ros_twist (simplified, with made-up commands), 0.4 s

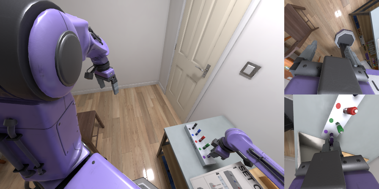R 488 -231 118, 0 0 -100, 97 -25 0, 14. L 382 412 422, 0 0 -100, 0 -100 0, 94. Base. Camera 122 43 757, 63 37 -68, 51 -86 0

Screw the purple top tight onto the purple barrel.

right_twist: {linear: {x: 0.001, y: 0.001, z: 0.000}, angular: {x: -0.01, y: 0.01, z: -0.01}}
right_gripper: {position: 0.024}
left_twist: {linear: {x: 0.000, y: 0.000, z: 0.000}, angular: {x: 0.00, y: 0.00, z: 0.00}}
left_gripper: {position: 0.094}
cmd_vel: {linear: {x: 0.000, y: 0.000}, angular: {z: 0.000}}
